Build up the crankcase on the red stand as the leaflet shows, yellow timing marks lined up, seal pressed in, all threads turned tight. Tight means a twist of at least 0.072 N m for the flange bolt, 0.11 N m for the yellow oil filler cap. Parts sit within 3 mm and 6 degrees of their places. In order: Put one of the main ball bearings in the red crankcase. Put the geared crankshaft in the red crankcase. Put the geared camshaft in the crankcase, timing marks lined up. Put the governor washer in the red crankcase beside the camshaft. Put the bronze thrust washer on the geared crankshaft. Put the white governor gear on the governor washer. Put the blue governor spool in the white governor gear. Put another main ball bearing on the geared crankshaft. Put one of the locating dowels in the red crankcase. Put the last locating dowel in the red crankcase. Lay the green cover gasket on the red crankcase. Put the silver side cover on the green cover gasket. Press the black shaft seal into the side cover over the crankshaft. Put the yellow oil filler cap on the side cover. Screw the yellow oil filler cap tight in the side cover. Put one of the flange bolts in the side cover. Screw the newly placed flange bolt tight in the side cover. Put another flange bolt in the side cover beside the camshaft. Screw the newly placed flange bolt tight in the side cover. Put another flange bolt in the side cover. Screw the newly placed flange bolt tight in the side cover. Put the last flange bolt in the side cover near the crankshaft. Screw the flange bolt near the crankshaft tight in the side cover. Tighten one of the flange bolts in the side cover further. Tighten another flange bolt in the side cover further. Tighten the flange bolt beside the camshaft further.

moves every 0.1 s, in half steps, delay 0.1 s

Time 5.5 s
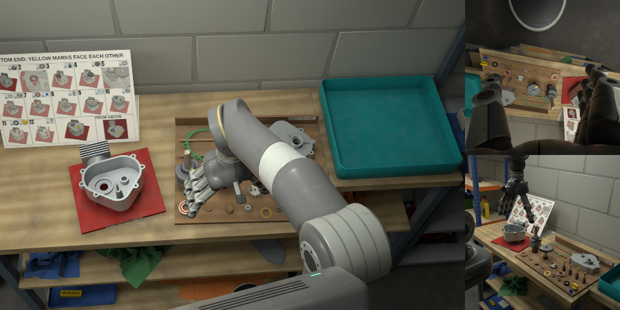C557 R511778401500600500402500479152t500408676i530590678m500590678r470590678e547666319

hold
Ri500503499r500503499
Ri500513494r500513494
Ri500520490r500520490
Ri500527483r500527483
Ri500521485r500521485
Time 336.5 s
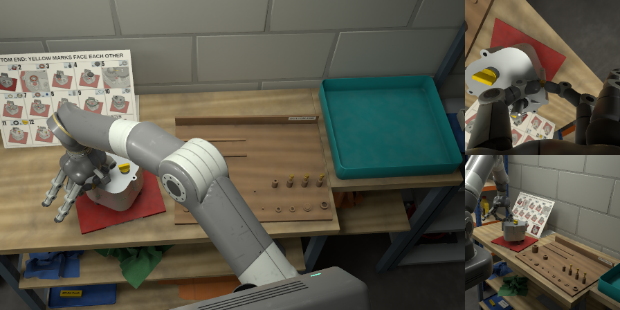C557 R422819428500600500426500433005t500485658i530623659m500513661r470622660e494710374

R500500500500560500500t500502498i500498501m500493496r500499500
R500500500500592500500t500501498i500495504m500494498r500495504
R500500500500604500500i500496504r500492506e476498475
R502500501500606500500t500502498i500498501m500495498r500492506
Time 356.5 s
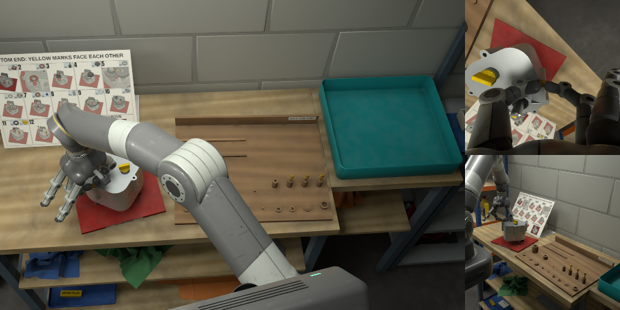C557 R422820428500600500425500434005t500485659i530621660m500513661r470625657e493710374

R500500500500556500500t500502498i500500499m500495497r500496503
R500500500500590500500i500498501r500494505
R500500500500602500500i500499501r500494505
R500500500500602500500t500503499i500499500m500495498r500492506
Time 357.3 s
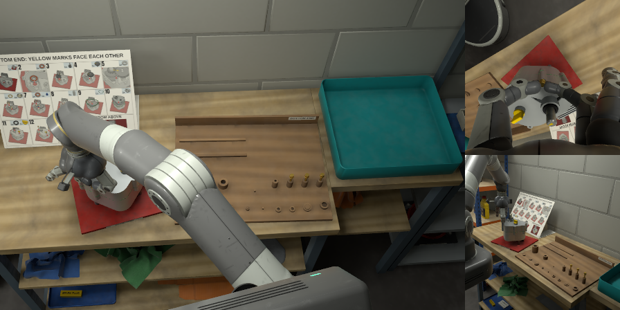C557 R422820428500600500412500547004t500485658i530612667m500512660r470610669e488710367

Ri500492505r500493504
Ri500492505r500492504
Rt500503498i500496502m500494497r500497502
R502500501500494500500t500501500i500502499m500499500r500503499
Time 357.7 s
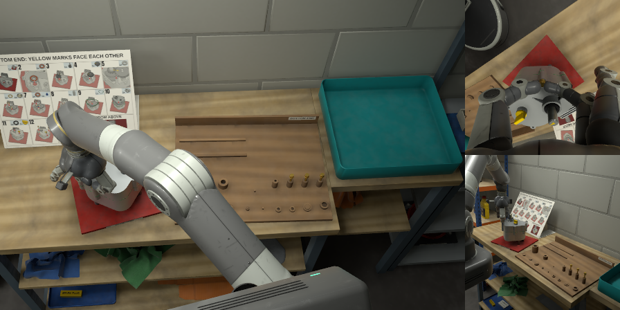C557 R422820428500600500412500547004t500485658i530602673m500512660r470601673e488710367

R502500501500476500500t500499500i500505497m500501500r500505497
R502500499500440500500t500497500m500503500r500503498
R501500498500412500500t500496500m500504500
R500500500500402500500i500501499
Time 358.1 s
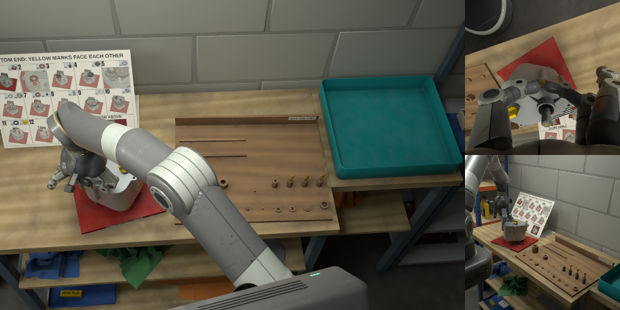C557 R422820428500600500400500507009t500483658i530607670m500515660r470606671e490710370

R500500500500400500500i500505497r500505497
R500500500500398500500i500511493r500512492e513502514
R500500500500412500500i500513491r500514490
R500500500500452500500i500510492r500512491
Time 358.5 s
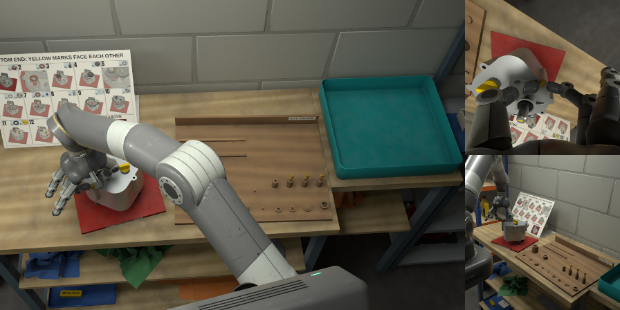C557 R422820428501600500422500438012t500481658i530617663m500517660r470616664e493710373

Ri500506494r500508494
Ri500504496r500504496
Rr500502498
R500500500500500500500t500505500i500502498m500495500
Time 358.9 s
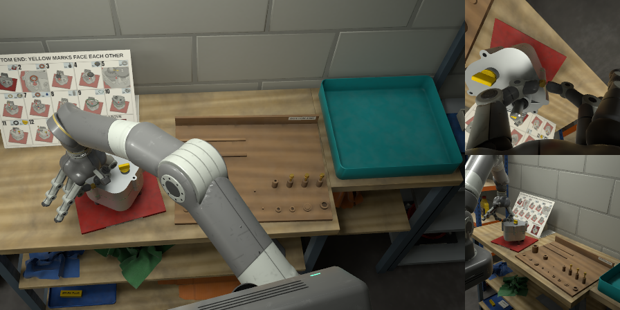C557 R422820428500600500426500433012t500481658i530623658m500517660r470621660e493710374

R500500500500498500500
Rm500495500
R501500498500502500500t500499500m500498500
R501500498500520500500t500501499i500499501m500497498r500502498
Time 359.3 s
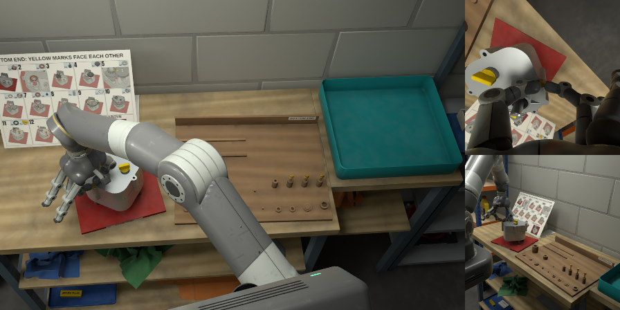C557 R422820428500600500426500433005t500484658i530624657m500513661r470622660e493710374

R500500500500558500500t500502498i500497503m500495497r500499500
R500500500500590500500i500495504r500497502
R499500502500602500500t500503499i500494505r500498502
R502500501500602500500i500493506m500495498r500499500
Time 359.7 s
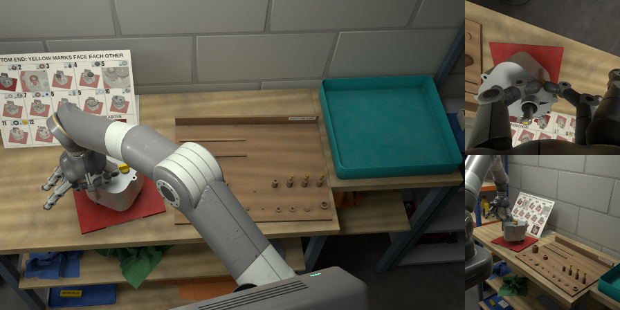C557 R422820428501600500401500487004t500484658i530620661m500512660r470615665e490710370

R502500501500602500500t500504498i500493505m500494497r500499500
R502502501500590500500t500504498i500492506m500493497r500498501
R502502501502550501500i500492505m500492496r500499500
Rt500505497i500492505m500491496r500501499
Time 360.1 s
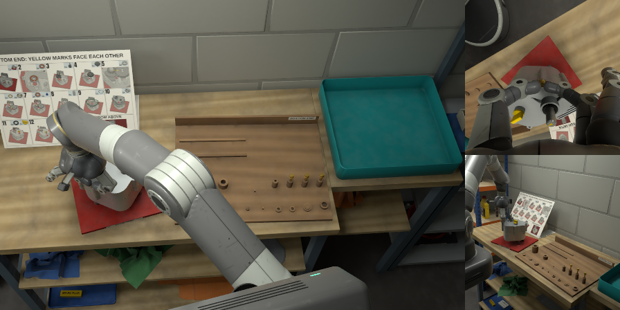C557 R421820428500600500412500547004t500485658i530611668m500512660r470608671e488710367

R502500501500500500500i500492505r500502499
Ri500492505r500503498
Ri500492504r500503498
R502500501500498500500t500503498i500496502m500494497r500501499
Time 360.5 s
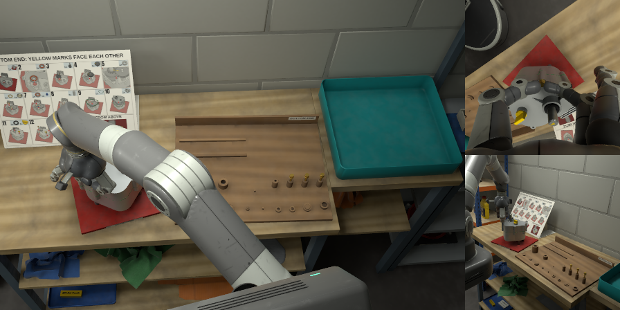C557 R421820428500600500412500547004t500485658i530601673m500512660r470607671e488710367

R502500501500492500500t500501499i500503498m500499499r500500501
R502500501500476500500t500499500i500506497m500501500
R502500501500442500500t500497500m500503500
R501500498500412500500t500496500m500503500
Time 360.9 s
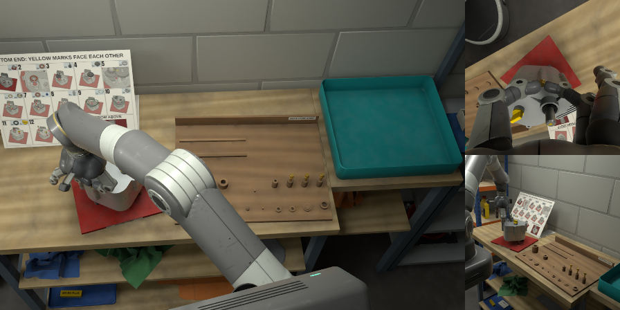C557 R422820428500600500403500526006t500484658i530604672m500513660r470606672e489710368

R501500498500400500500
R500498500500400500500i500504498m500502500r500504498
R500500500500400500500i500511493r500509494
R500500500500412500500i500514490r500511492
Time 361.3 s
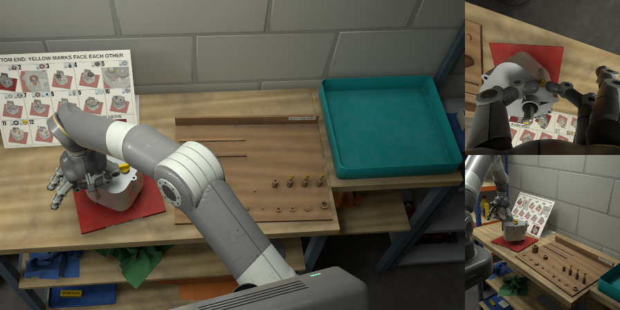C557 R422820428500600500413500451011t500481657i530609669m500516660r470609670e493710373

R502500501500452500500i500513490r500507495
Ri500509493r500510491
R500500500i500506495r500509492
Rr500509492
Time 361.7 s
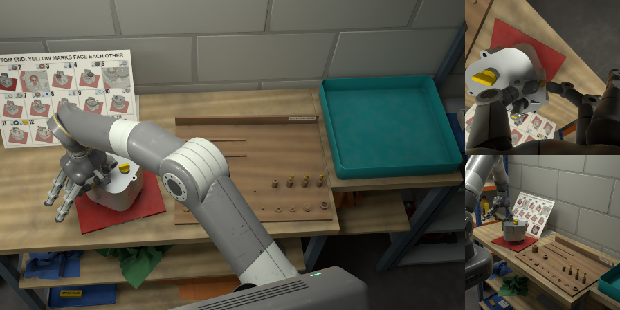C557 R422820428500600500426500433012t500481657i530623658m500516660r470618663e494710374

Rt500505500m500495500r500507494
Ri500501499
R500500500m500495500
R500500500500506500500t500504500m500495500
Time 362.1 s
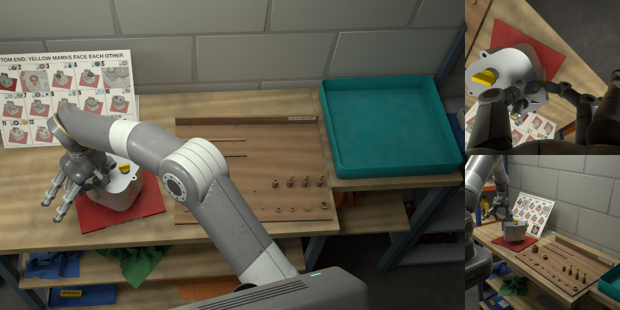C557 R422820428500600500425500434005t500485658i530624657m500513660r470624658e494710374

R500502500500520500500t500500499i500499501m500498498
R500502500500550500500t500502498i500495505m500495496r500498502
R500502500500578500500t500504497i500493506m500492495r500493506e481500480
R500500500500590500500t500502499i500493506m500495498r500491507
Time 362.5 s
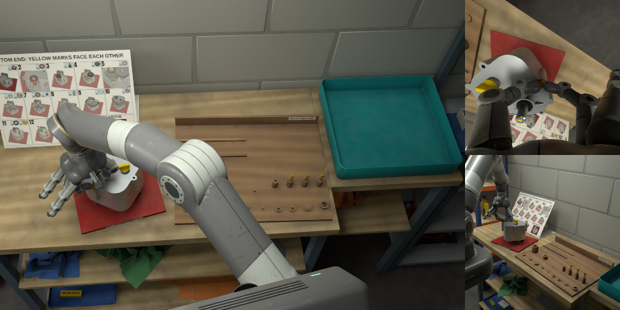C557 R422820428500600500406500465004t500485657i530621661m500512659r470622660e492710372

R500500500500592500500t500503498i500492506m500494497r500492506
R502500501500592500500t500504498i500492506m500493497r500493505
R502500501500578500500i500492506m500492496r500492505
R502500501500542500500t500505497i500492505m500491496r500492505
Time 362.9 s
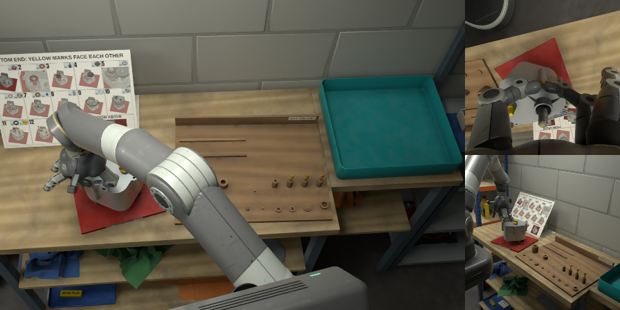C557 R421820428500600500405500531004t500485658i530611668m500512660r470611668e488710368

R502502501500512500500i500494504r500492505
Ri500496503r500492505
Ri500495503r500492504
R502500501500498500500t500503498i500497501m500494497r500497501
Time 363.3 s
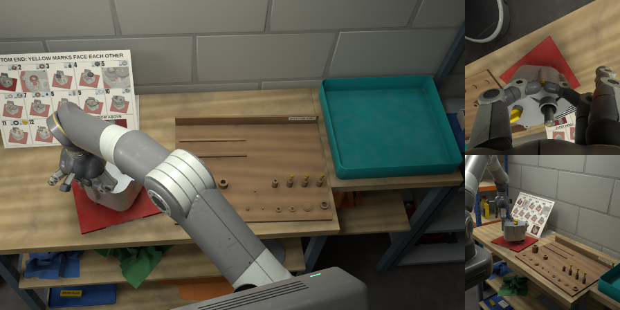C557 R421820428500600500407500536004t500485657i530605672m500512660r470601674e488710368

R502500501500492500500t500501500i500501499m500499500r500503498
R502496501500488500500t500499500m500501500r500506497
R502488501500492500500t500497500i500503498m500503500
R500484500500496500500t500495500m500504500
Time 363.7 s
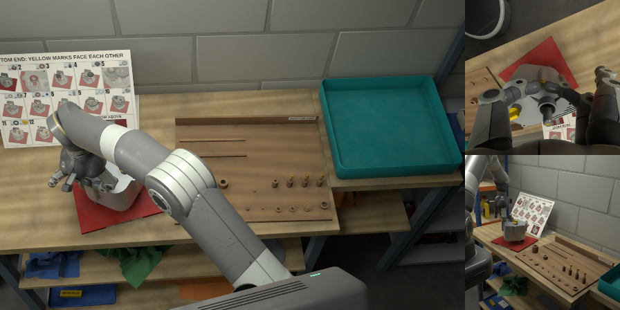C557 R422819428500600500405501531006t500484658i530605671m500513660r470605672e489709368

Rt500496500i500505497m500504500r500505497
R500496500500498500500i500512492m500503500r500512492
Ri500514490r500515490
Ri500511491r500513490
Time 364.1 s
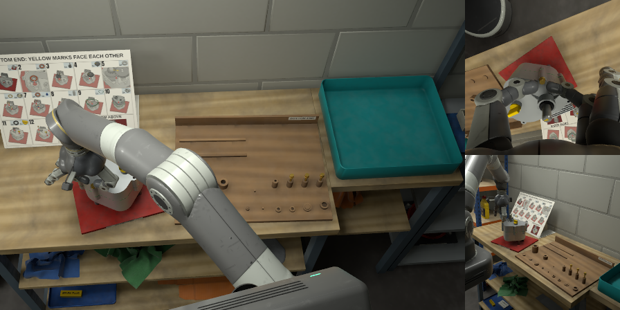C557 R422817428500600500404500529013t500480657i530616664m500517660r470616665e489709368

R501494498i500508494r500508493
R502474499i500505496
R512454501500502500500r500503498
R538444506500506500500i500501499
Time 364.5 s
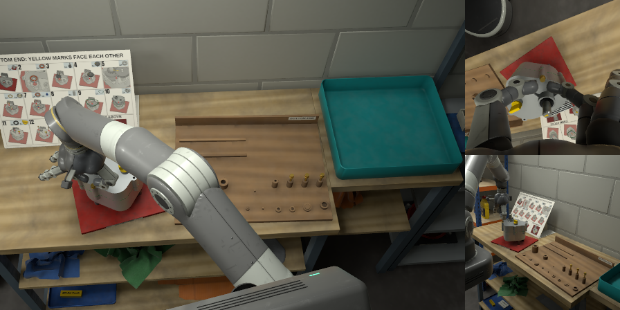C557 R423812428500600500405500530014t500480657i530624658m500517660r470624658e490706366

R565448512500510500500
R593466517500514500500
R611486518498516499500
R619496520498516499500
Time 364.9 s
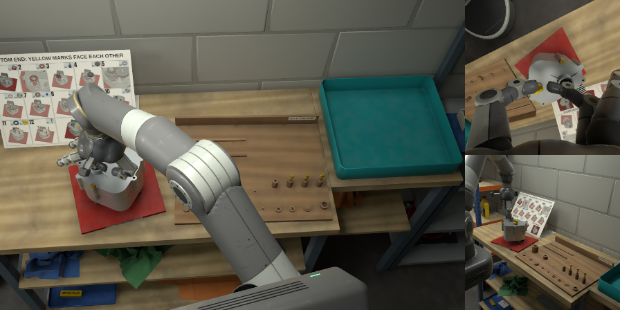C557 R442804432500600500408500539014t500480657i530624657m500517660r470624657e502695364

R621498520500518500500
R621500520500518500500
R619500518498516499500
R619500520499516498500
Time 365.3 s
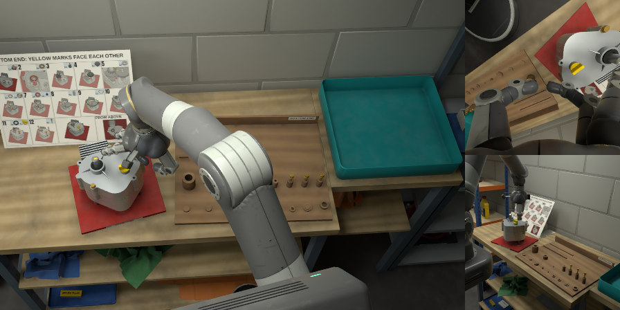C557 R468804436499600500414499551014t500480657i530625657m500517660r470624657e514687363

R619500520501518498500e537478493
R619500520500518500500
R619500520498518499500
R621500520499518498500
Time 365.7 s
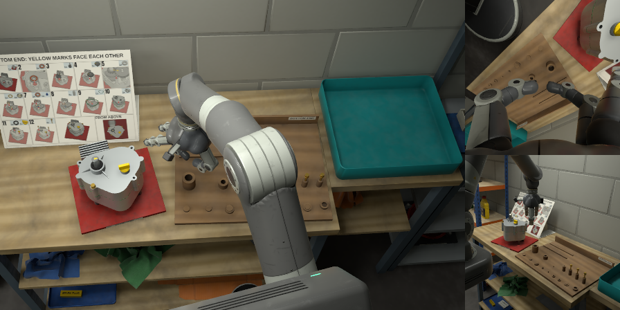C557 R495804441499600500422499562014t500480657i530625657m500517660r470624657e524682362

R619500520501518498500
R619500518500516500500
R619500520500516500500
R619500520500518500500
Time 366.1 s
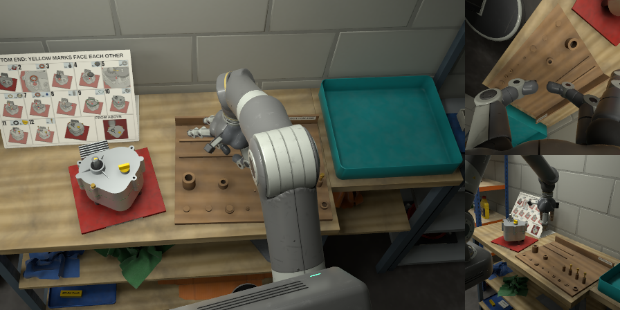C557 R522804445499600500430499572014t500480657i530625657m500517660r470624657e533681363

R619502520500518500500
R619502520501518498500
R617510519501516498500
R607534517500516500500
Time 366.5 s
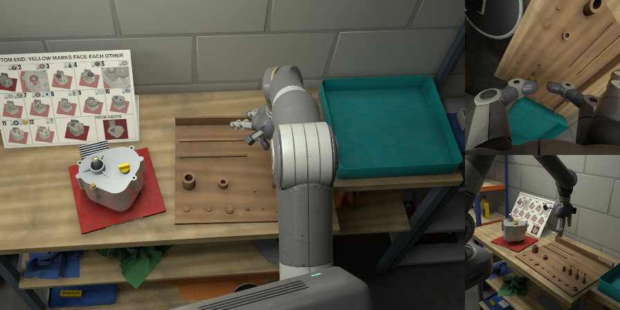C557 R548805450499600500441499580014t500480657i530625657m500517660r470624657e541682367

R589562514500514500500
R557588511501508498500e511540553
R526602505e502546554
R504596501e499542548
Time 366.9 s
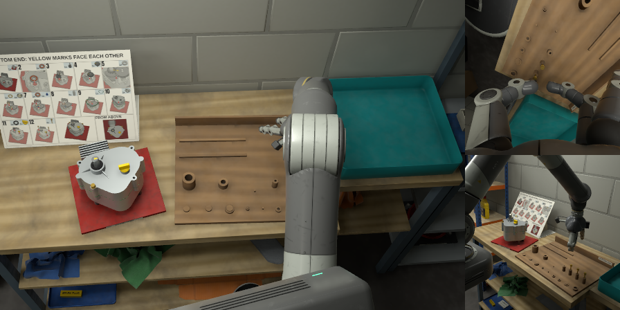C557 R562823452499600499447500584014t500480657i530625657m500517660r470624657e545691379

R498580499
R499558498
R499538498
R498518499
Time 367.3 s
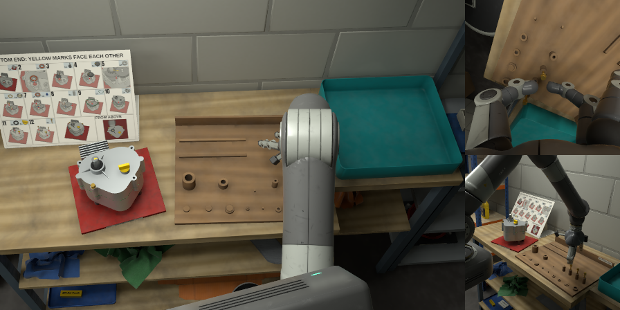C557 R562837452500600500446500584014t500480657i530625657m500517660r470624657e545697385

hold
hold
hold
hold
hold
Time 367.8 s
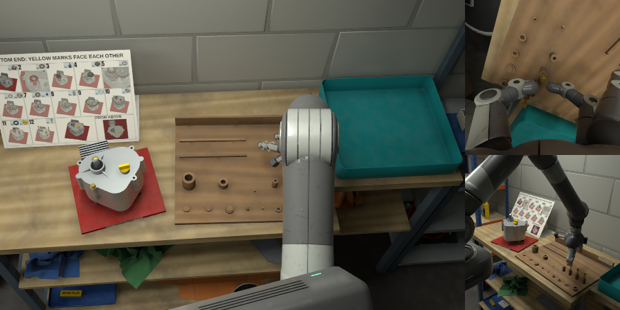C557 R562838452500600500446500584014t500480657i530625657m500517660r470624657e545697386

hold
R499508504500502500500
R498518506
R499522504
R500518500
R500510500
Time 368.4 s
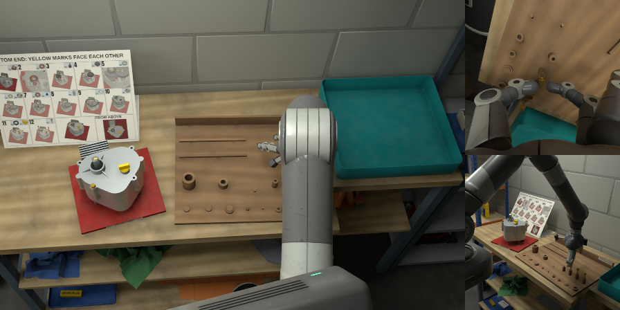C557 R562841453500600500447500585014t500480657i530625657m500517660r470624657e545700388

hold
hold
hold
Rt500504500m500496500
Rt500505500m500495500
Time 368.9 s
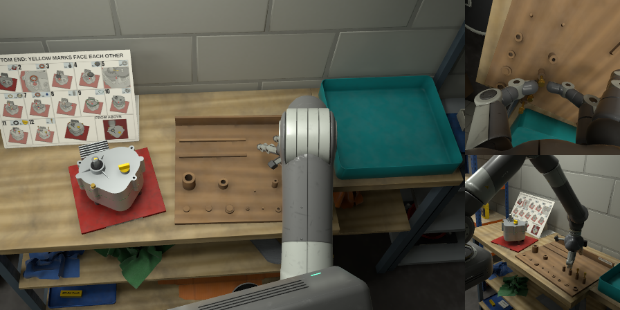C557 R562842453500600500447500585014t500480657i530625657m500517660r470624657e545700388

Rm500495500
Rt500504500m500495500
Rt500503500m500495500
Rt500499500m500499499
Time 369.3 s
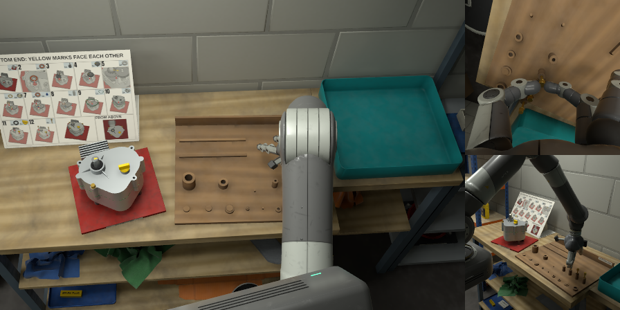C557 R562842453500600500447500585004t500485658i530625657m500512660r470624657e545700388

Rt500501498i500498502m500496497r500498502
Rt500503497i500493506m500494495r500494505
Rt500503498i500493506m500495497r500493506
Rt500505498i500492506m500494497r500492506
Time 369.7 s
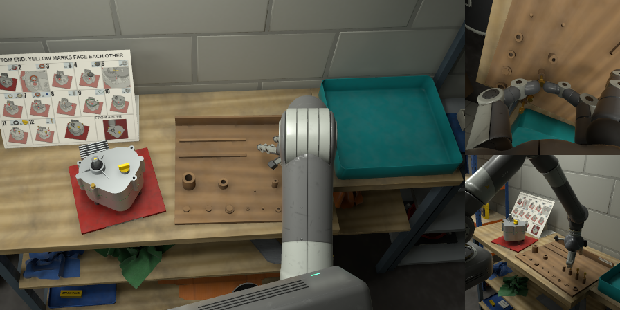C557 R562842453500600500447500585004t500484657i530620661m500511659r470621661e545700388

Ri500492506m500493497r500492506
Ri500492506r500492506
R500498500i500492505r500492505
R500494500i500492505r500492505
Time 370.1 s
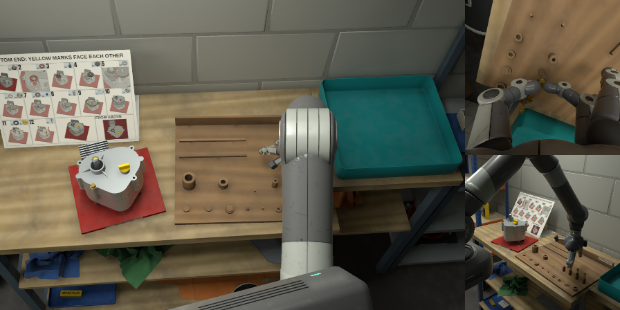C557 R562842453500600500447500585004t500484658i530611668m500511660r470611668e545700388

R500490500i500493504r500493504
R500484500i500493504r500492504
R500480500
R500474500i500496502r500494503
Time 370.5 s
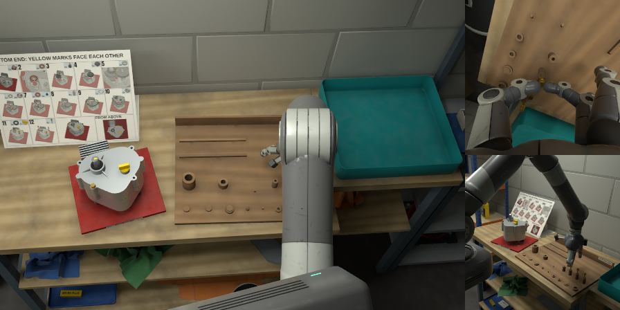C557 R561839453500600500447500585004t500484658i530602673m500511660r470601673e545698386

R500470500i500497501r500494503
R500468500
R500472500t500505497i500497501
R501484498i500496501r500499500
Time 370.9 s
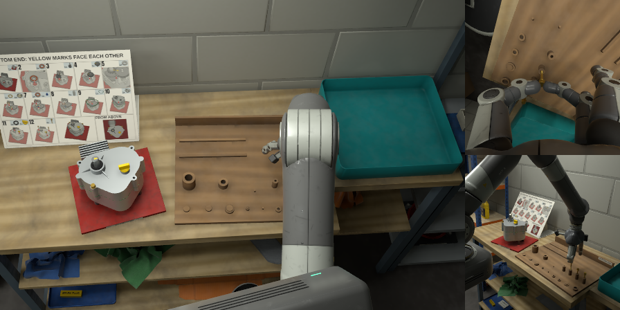C557 R561833453500600501447499585004t500484658i530598675m500511660r470595676e545695383

hold
R500500500498500499500
hold
hold
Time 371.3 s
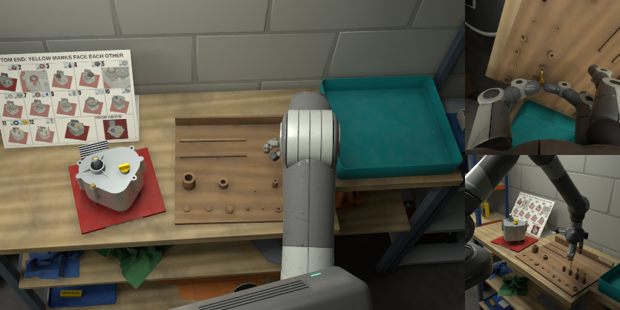C557 R561832453500600500447500585004t500484658i530594676m500511660r470594676e545695383

R491480502
R477460502500496500500
R449452503500490500500
R424458504499484502500
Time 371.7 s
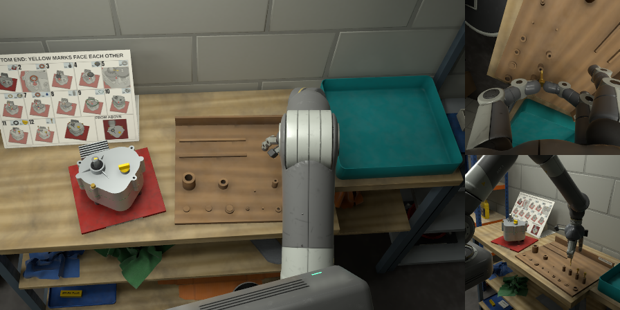C557 R558826453500600500445500584004t500484658i530594676m500511660r470594676e543691379

R402464509499480502500
R387470511500480500500
R379472511500478500500
R379474509498476499500
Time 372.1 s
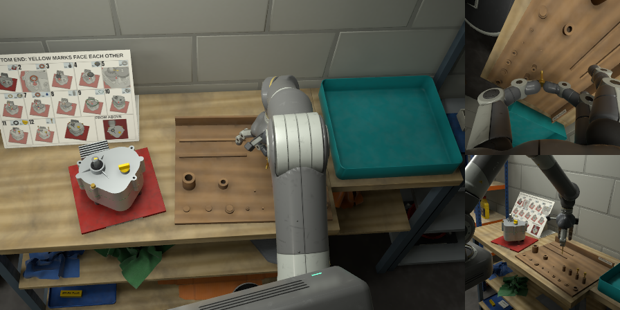C557 R535818455499600500433500574004t500484658i530594676m500511660r470594676e534689376

R381476509498478501500
R381476509499478502500e455510498
R381474509499476502500e453512498
R379472509499476502500
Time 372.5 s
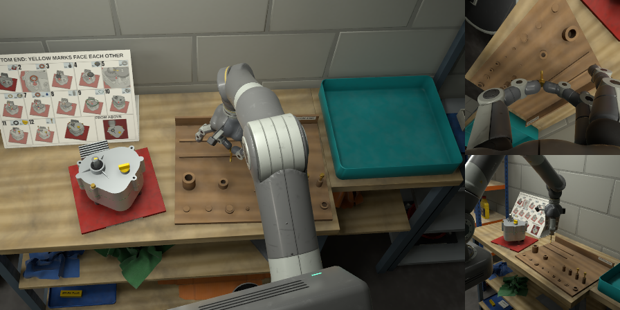C557 R509813457499600499421500561004t500484658i530594676m500511660r470594676e525691375

R381474509499478502500
R381476511499478502500
R379476511500476500500
R379474509502476501500
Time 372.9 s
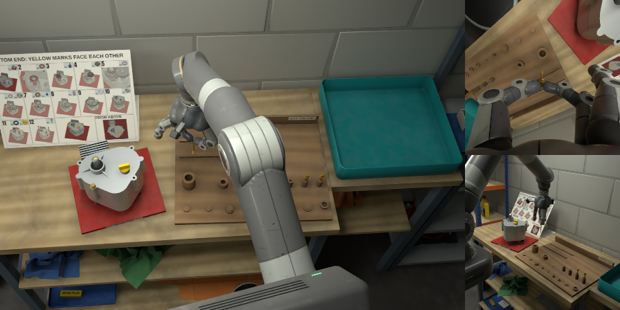C557 R482807459499600498411500546004t500484658i530594676m500511660r470594676e515697377

R382474507501478502500
R388476509499478502500
R400484508499482502500
R417492508499484502500
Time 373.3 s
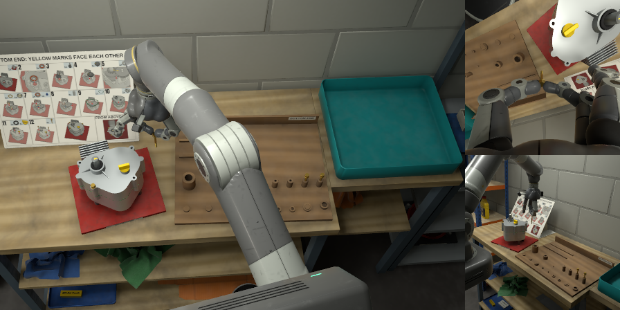C557 R456801461499600498405500530004t500484658i530594676m500511660r470594676e505708381

R441502505499488502500
R464512503502492501500
R483510502
hold
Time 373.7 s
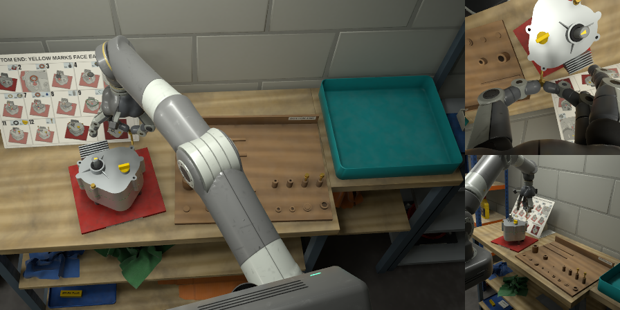C557 R444802461499600498403500522004t500484658i530594676m500511660r470594676e500715383

hold
hold
hold
R500500500
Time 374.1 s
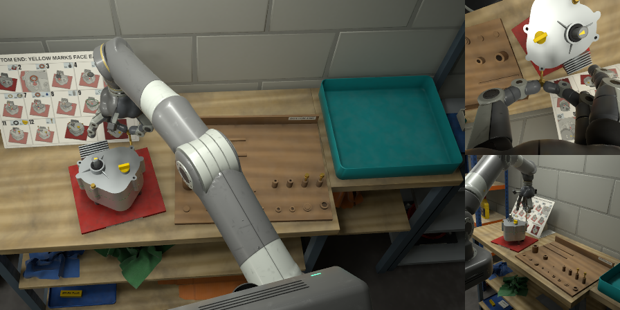C557 R444802461499600498403499522004t500484658i530594676m500511660r470594676e500715383

hold
hold
R501506498
R499514496
R499516496
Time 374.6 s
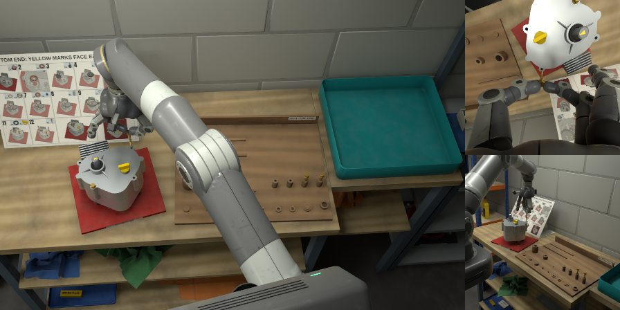C557 R444804461499600498403499523004t500484658i530594676m500511660r470594676e500715383

R499514498
R500512500
R500514500
R500522500t500505496m500494497
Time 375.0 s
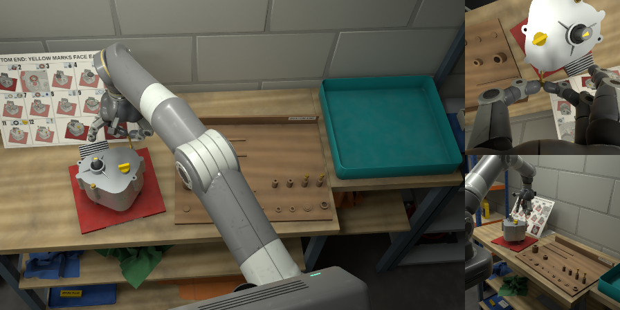C557 R444807461499600498403499523003t500485658i530594676m500511660r470594676e499715383

R500530500
R502536499
R502536499501500498500t500506497m500493497
R500532500502500499500t500505497
